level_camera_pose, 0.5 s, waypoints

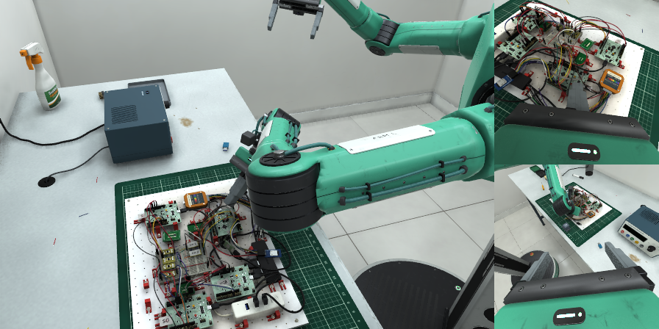R 123 350 1058, -28 62 -74, -96 -10 28, 110. L -38 618 657, -57 67 -48, -61 5 79, 0. Camera 662, 0 61 79, 100 0 0
R531587514472562426404490528110 L490655414443567452439505579000

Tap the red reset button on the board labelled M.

L489658410444568453439505579000
